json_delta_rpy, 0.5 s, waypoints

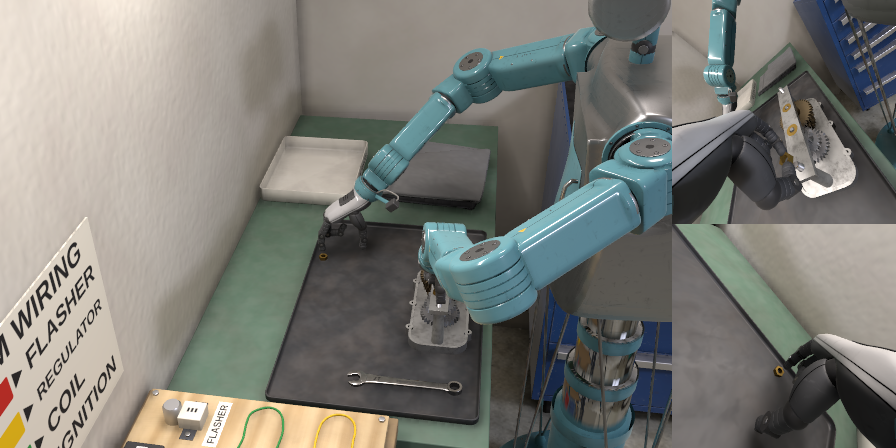R 574 -158 40, 0 0 -100, 97 22 0, 51, tips 15 2 124, 15 92 125, 6 44 74. L 346 102 130, 0 0 -100, -26 97 0, 5, tips 19 -32 107, 19 -59 108, 6 -45 63. Base. Camera 291 1300 1089, 17 -82 -56, -98 -18 -3

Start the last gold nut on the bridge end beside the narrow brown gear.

{"right": {"position": {"x": 0.3, "y": -0.3, "z": -0.2}, "thumb": {"thumb_x": 0.2, "thumb_y": -0.3, "thumb_z": 0.0}, "index": {"index_x": 0.0, "index_y": -0.5, "index_z": 0.1}, "middle": {"middle_x": 0.0, "middle_y": 0.0, "middle_z": 0.4}}, "left": {"position": {"x": -3.4, "y": 3.4, "z": -6.6}, "rotation": {"roll": 0.0, "pitch": 0.7, "yaw": -0.1}, "grip": 0.00, "thumb": {"thumb_x": -0.2, "thumb_y": -5.4, "thumb_z": -3.3}, "index": {"index_x": 0.9, "index_y": 8.3, "index_z": -4.3}, "middle": {"middle_x": 0.0, "middle_y": -0.1, "middle_z": 0.0}}, "base": {"forward": 0.1, "left": 0.0, "turn_left": 0.0}}
